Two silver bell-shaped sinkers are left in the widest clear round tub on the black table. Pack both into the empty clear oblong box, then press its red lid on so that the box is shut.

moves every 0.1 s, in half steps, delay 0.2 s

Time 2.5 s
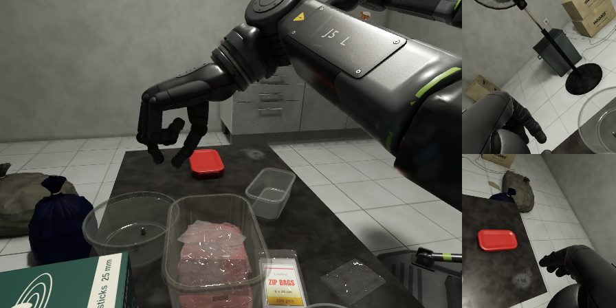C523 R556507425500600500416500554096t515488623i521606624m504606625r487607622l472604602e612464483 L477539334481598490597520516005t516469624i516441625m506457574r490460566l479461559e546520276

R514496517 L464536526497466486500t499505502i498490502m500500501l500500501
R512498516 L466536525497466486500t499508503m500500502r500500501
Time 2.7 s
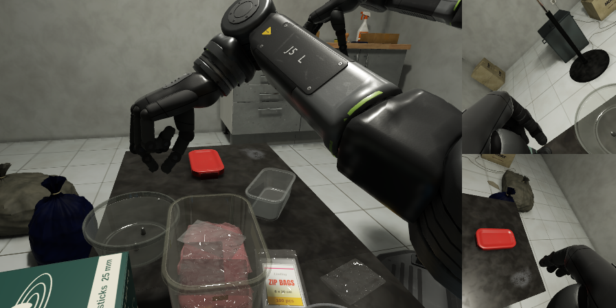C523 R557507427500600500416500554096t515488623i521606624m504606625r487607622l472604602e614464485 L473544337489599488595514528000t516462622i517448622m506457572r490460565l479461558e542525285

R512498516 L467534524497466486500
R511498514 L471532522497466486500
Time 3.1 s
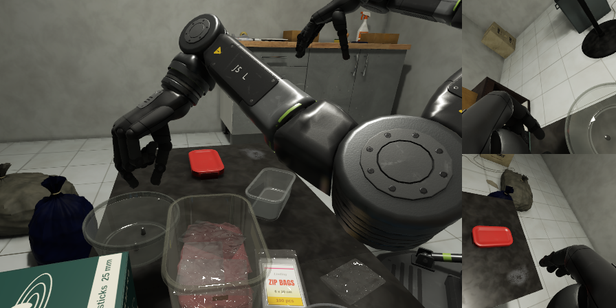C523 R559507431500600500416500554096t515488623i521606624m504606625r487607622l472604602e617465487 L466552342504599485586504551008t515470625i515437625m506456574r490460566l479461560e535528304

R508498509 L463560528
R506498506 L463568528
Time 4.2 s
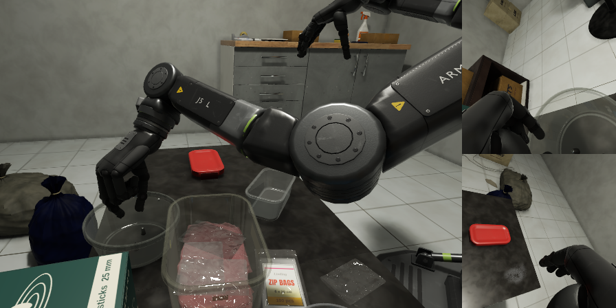C523 R560507433500600500416500554096t515488623i521606624m504606625r487607622l472604602e619465489 L457569349511598486579500561008t515470625i515437625m506456574r490460566l479461560e532530320

hold
L503496500
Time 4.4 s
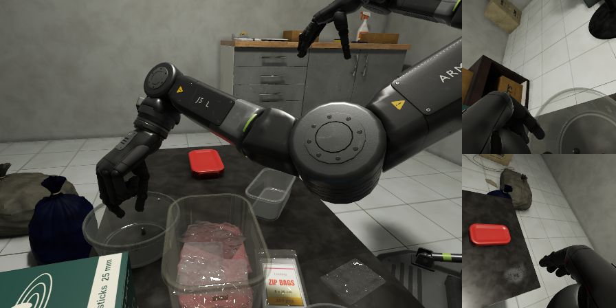C523 R561507433500600500416500554096t515488623i521606624m504606625r487607622l472604602e619465489 L457569349511598486579500561008t515470625i515437625m506456574r490460566l479461560e532529319

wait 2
L503520500
L503546500
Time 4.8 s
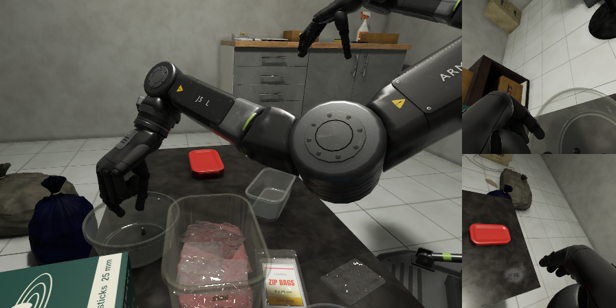C523 R561507433500600500416500554096t515488623i521606624m504606625r487607622l472604602e619465489 L457569349511598486579500561008t515470625i515437625m506456574r490460566l479461560e532529319

L504564499
L503562500
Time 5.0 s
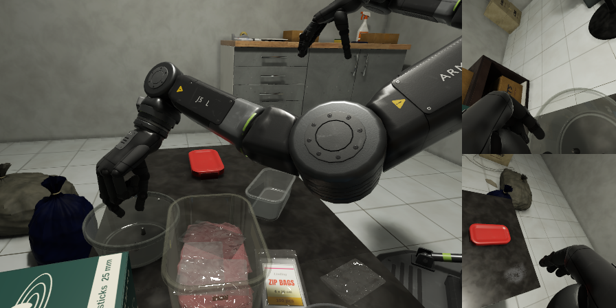C523 R561507433500600500416500554096t515488623i521606624m504606625r487607622l472604602e619465489 L457572349511598486579500561008t515470625i515437625m506456574r490460566l479461560e533531320

L503548500
L503532500
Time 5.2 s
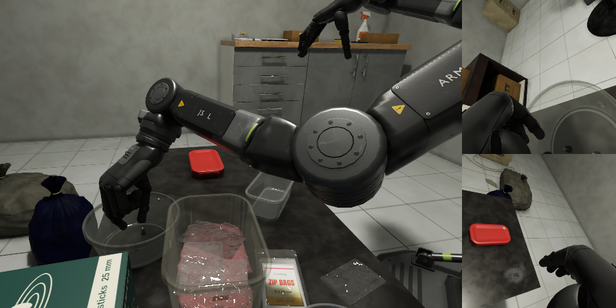C523 R561507433500600500416500554096t515488623i521606624m504606625r487607622l472604602e619465489 L457579349511598486579500561008t515470625i515437625m506456574r490460566l479461560e534533321

L501522501
L503518500
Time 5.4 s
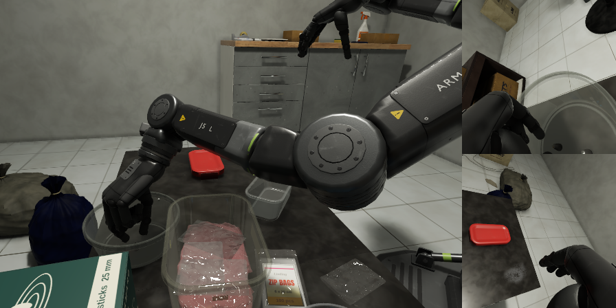C523 R561507433500600500416500554096t515488623i521606624m504606625r487607622l472604602e619465489 L457584349511598486579500561008t515470625i515437625m506456574r490460566l479461560e535534321

L503510500
hold
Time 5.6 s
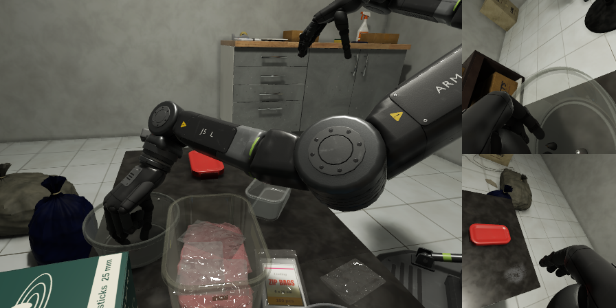C523 R561507433500600500416500554096t515488623i521606624m504606625r487607622l472604602e619465489 L457587349511598486579500561008t515470625i515437625m506456574r490460566l479461560e535534322

hold
Lt500496500i500501501
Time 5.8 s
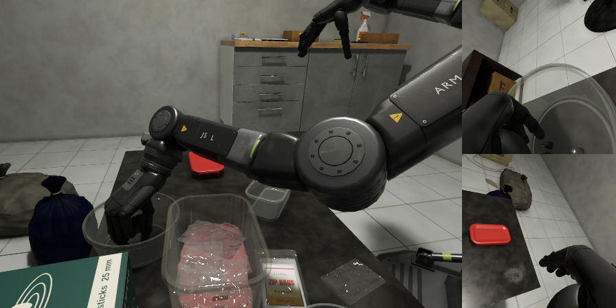C523 R561507433500600500416500554096t515488623i521606624m504606625r487607622l472604602e619465489 L457588349511598486579500561008t515470625i515437625m506456574r490460566l479461560e535534322

Lt500494500i500503501
Lt500494500i501505500
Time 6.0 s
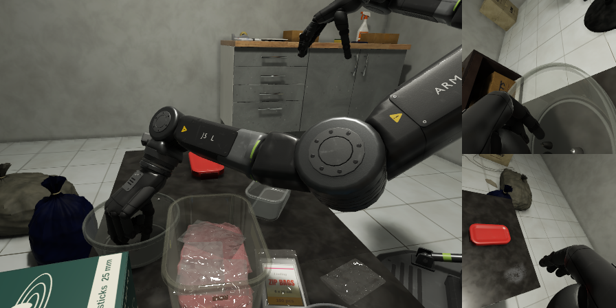C523 R561507433500600500416500554096t515488623i521606624m504606625r487607622l472604602e619465489 L457588349511598486579500561007t515469625i515437625m506456574r490460566l479461560e535534322

Lt500495500i501507500
Lt500495500i501506500
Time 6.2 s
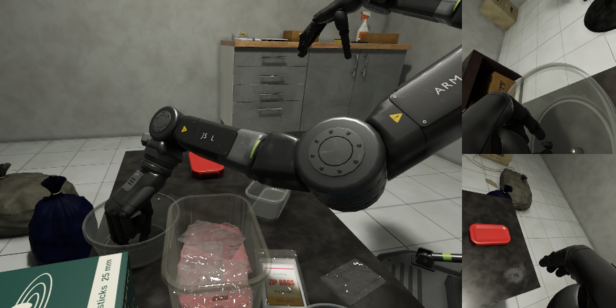C523 R561507433500600500416500554096t515488623i521606624m504606625r487607622l472604602e619465489 L457588349511598486579500561001t515465625i516440626m506456574r490460566l479461560e535534322

Lt500495500i501506500
Lt500498499i500504499
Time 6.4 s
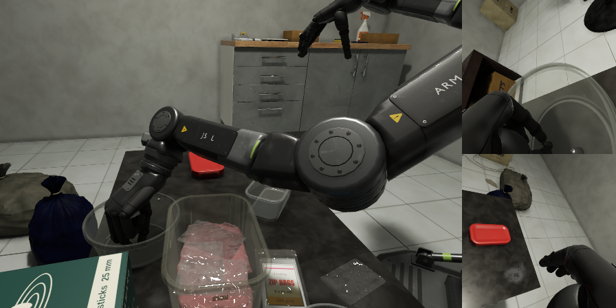C523 R561507433500600500416500554096t515488623i521606624m504606625r487607622l472604602e619465489 L457588349511598486579500561000t515462625i516443626m506456574r490460566l479461560e535534322

Lt500498498m500500499r500500499l500500499
Lm500500498l500500498
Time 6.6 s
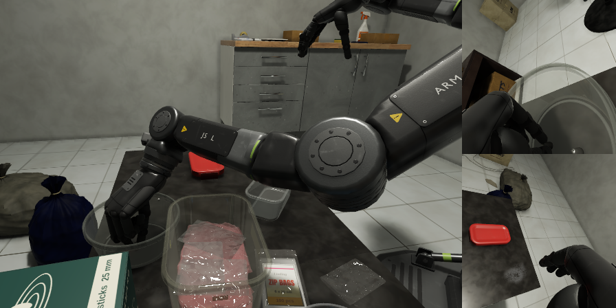C523 R561507433500600500416500554096t515488623i521606624m504606625r487607622l472604602e619465489 L457588349511598486579500561000t515462625i516444627m506456574r490460566l479461560e535534322

Lr500499498
Lm500500498
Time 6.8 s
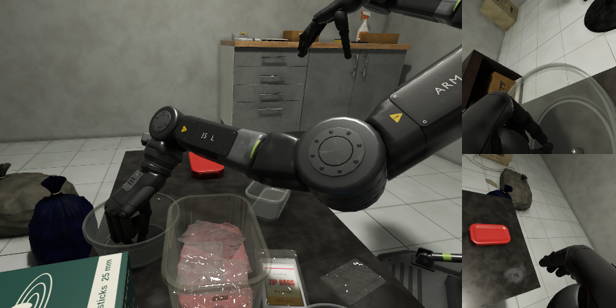C523 R561507433500600500416500554096t515488623i521606624m504606625r487607622l472604602e619465489 L457588349511598486579500561000t515463624i516444626m506456573r490460565l478461559e535534322

hold
hold
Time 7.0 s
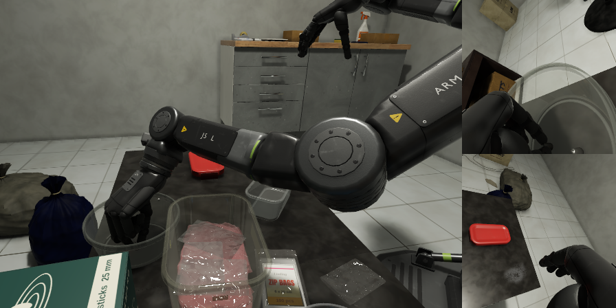C523 R561507433500600500416500554096t515488623i521606624m504606625r487607622l472604602e619465489 L457588349511598486579500561000t515463624i516444626m506456572r490459564l478461558e535534322

L501484499
L501470499
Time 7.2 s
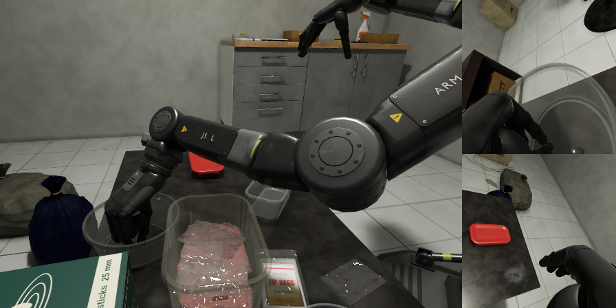C523 R561507433500600500416500554096t515488623i521606624m504606625r487607622l472604602e619465489 L457588349511598486579500561000t515463624i516444626m506456571r490459564l478461558e535534322

L500444500
L503424503
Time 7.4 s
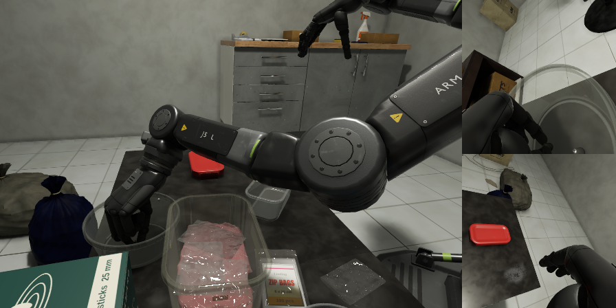C523 R561507433500600500416500554096t515488623i521606624m504606625r487607622l472604602e619465489 L457585349511598486579500561000t515463624i516444626m506456571r490459564l478461558e535534321

L514412509e486478488
L531416517500496500500e489484491
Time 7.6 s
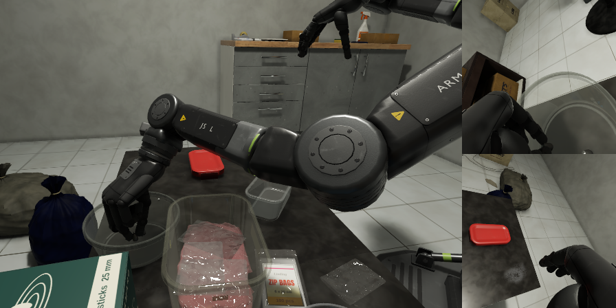C523 R561507433500600500416500554096t515488623i521606624m504606625r487607622l472604602e619465489 L457578349511598486579500561000t515463624i516444626m506456571r490459564l478461558e534532320

L558446531500488500500
L576480544500484500500
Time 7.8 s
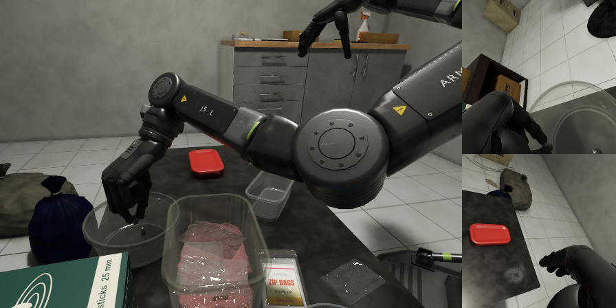C523 R561507433500600500416500554096t515488623i521606624m504606625r487607622l472604602e619465489 L460569350510599486579500562000t515463624i516444626m506456571r490459564l478461558e533530319

L569498542500486500500e512518521
L553500535500488500500e486478497
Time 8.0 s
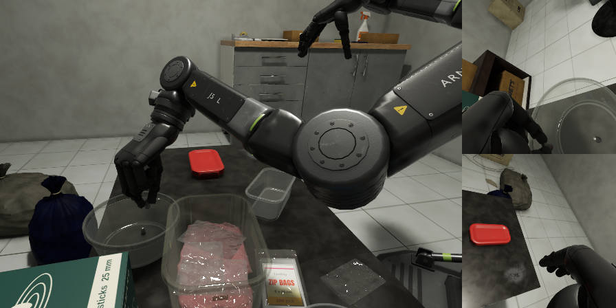C523 R561507433500600500416500554096t515488623i521606624m504606625r487607622l472604602e619465489 L467566355511599487575500566000t515463624i516444626m506456571r490459564l478461558e534533320

L545500526500490497500e462440475
L542502520500490497500e458430474
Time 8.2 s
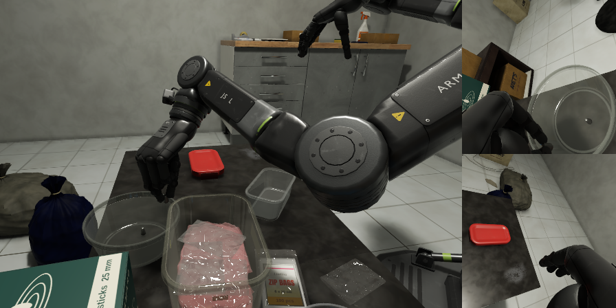C523 R561507433500600500416500554096t515488623i521606624m504606625r487607622l472604602e619465489 L473567359511599488572501569000t515463624i516444626m506456571r490459564l478461558e534532320

L549502525500490497500e462430490
L566502536501486499500e463426505
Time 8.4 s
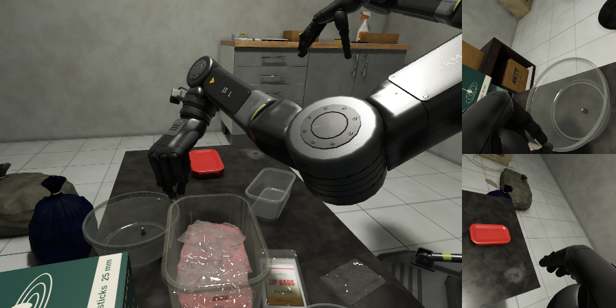C523 R561507433500600500416500554096t515488623i521606624m504606625r487607622l472604602e619465489 L478567361512599488570501571000t515463624i516444626m506456571r490459564l478461558e529524316

L581502544501482499500e467428524
L591506548500480500500e474438539
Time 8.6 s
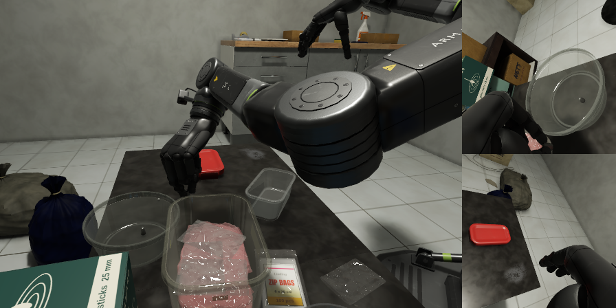C523 R561507433500600500416500554096t515488623i521606624m504606625r487607622l472604602e619465489 L484568365512599488567500574000t515463624i516444626m506456571r490459564l478461558e525517316

L591504551500480497500e481450552
L591504551500480497500e486462558
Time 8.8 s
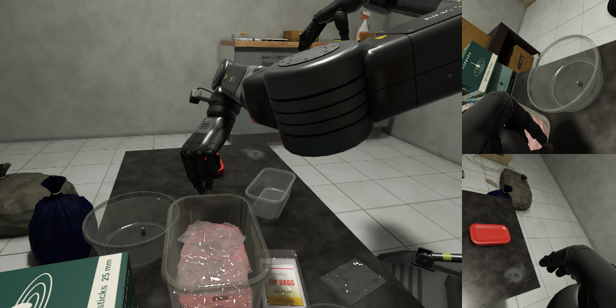C523 R561507433500600500416500554096t515488623i521606624m504606625r487607622l472604602e619465489 L493568370513599489562501579000t515463624i516444626m506456571r490459564l478461558e522510320

L593504552501482499500e492474564
L591504554500482500500e498484566
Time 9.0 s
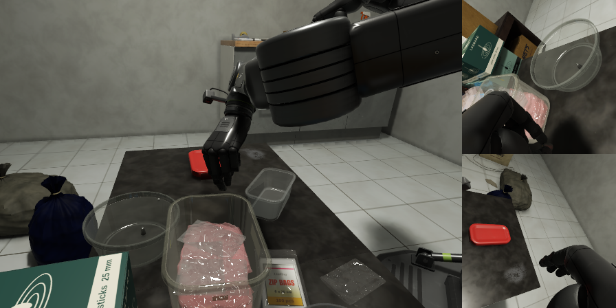C523 R561507433500600500416500554096t515488623i521606624m504606625r487607622l472604602e619465489 L503569375514599490556500583000t515463624i516444626m506456571r490459564l478461558e521506325

L587504552500482500500e503490567
L572504542500484497500e505496554
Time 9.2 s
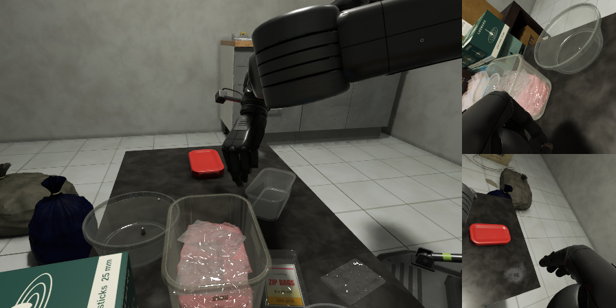C523 R561507433500600500416500554096t515488623i521606624m504606625r487607622l472604602e619465489 L512570381514599491551500586000t515463624i516444626m506456571r490459564l478461558e521504332

L552502528500488497500e507500538
L527500513
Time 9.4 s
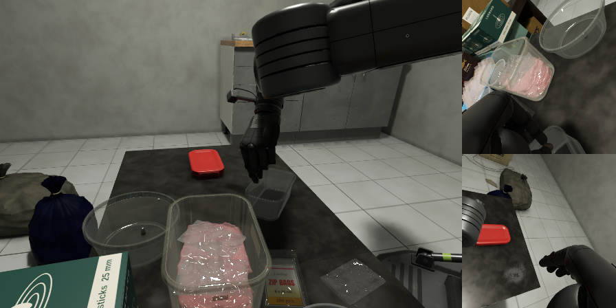C523 R561507433500600500416500554096t515488623i521606624m504606625r487607622l472604602e619465489 L520570386515599492545501589000t515463624i516444626m506456571r490459564l478461558e521503338

hold
hold
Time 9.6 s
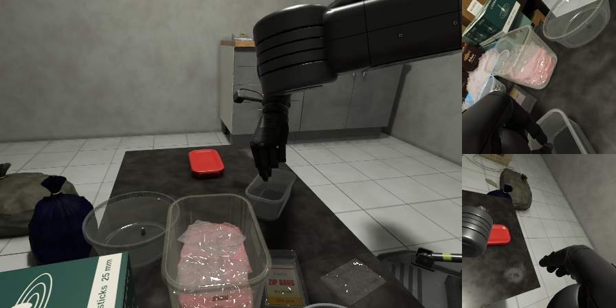C523 R561507433500600500416500554096t515488623i521606624m504606625r487607622l472604602e619465489 L523570387516598492543501590000t515463624i516444626m506456571r490459564l478461558e521503340

hold
hold
L500518500e500498508
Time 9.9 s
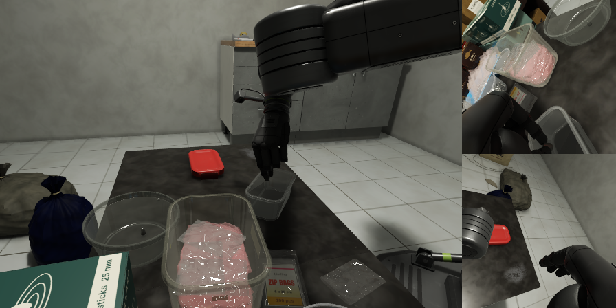C523 R561507433500600500416500554096t515488623i521606624m504606625r487607622l472604602e619465489 L523571387516598492543500590000t515463624i516444626m506456571r490459564l478461558e521504340

L500540500e501496516
L500552500e503496520
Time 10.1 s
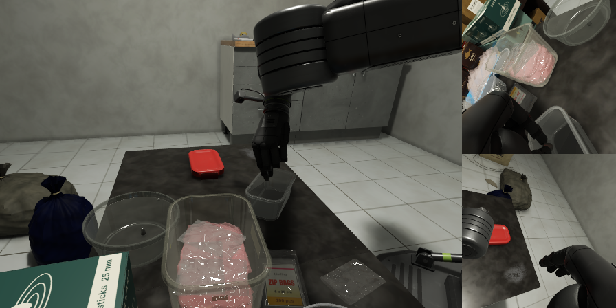C523 R561507433500600500416500554096t515488623i521606624m504606625r487607622l472604602e619465489 L523572387516598492543500590000t515463624i516444626m506456571r490459564l478461558e521503340

L499554499e505502520
L501544499
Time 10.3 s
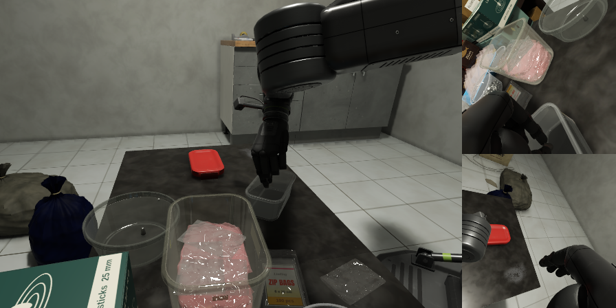C523 R561507433500600500416500554096t515488623i521606624m504606625r487607622l472604602e619465489 L523578388516598492543500590000t515463624i516444626m506456571r490459564l478461558e522503343

L501530499
L500522500501500501500
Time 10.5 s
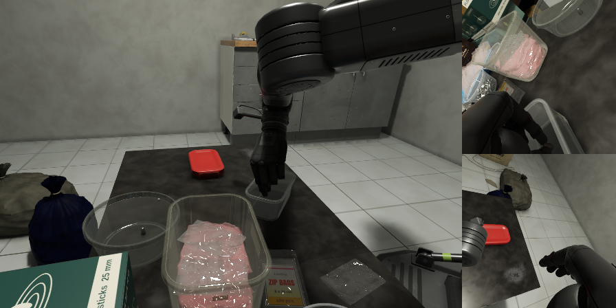C523 R561507433500600500416500554096t515488623i521606624m504606625r487607622l472604602e619465489 L523584388516598492543500590000t515463624i516444626m506456571r490459564l478461558e522504344

L500518500t501498500
Lt500499500i500501500
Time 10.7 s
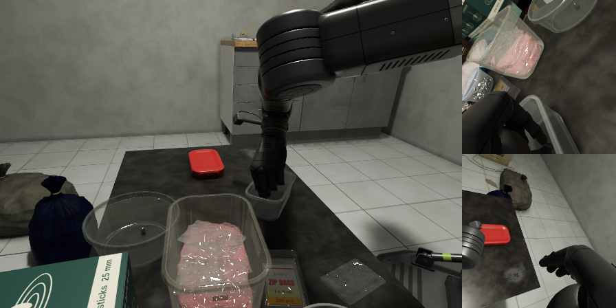C523 R561507433500600500416500554096t515488623i521606624m504606625r487607622l472604602e619465489 L523586388516598492543500590000t515463624i516444626m506456571r490459564l478461558e523506344

L501500499t500501500i500499500
Li500499500
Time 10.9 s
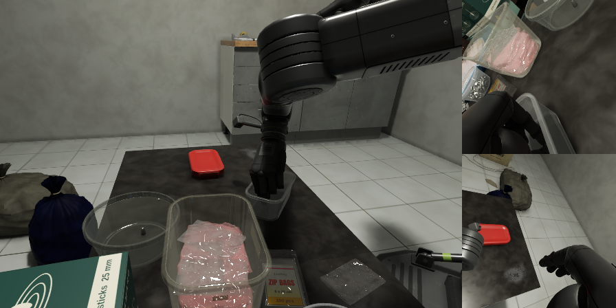C523 R561507433500600500416500554096t515488623i521606624m504606625r487607622l472604602e619465489 L523588388516598492543500590000t515463624i516444626m506456571r490459564l478461558e523506345

Lt500502500i500498500
Lt500503500i500497500
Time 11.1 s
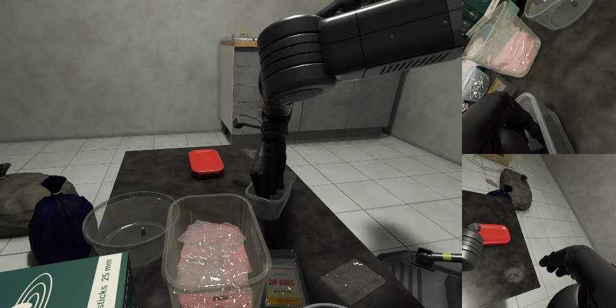C523 R561507433500600500416500554096t515488623i521606624m504606625r487607622l472604602e619465489 L523588387516598492543500590000t515464624i516444626m506456571r490459564l478461558e523506345

Lt500506500i499493500m500500501r500500501
Lt500504500i499494499m500500502l500500501
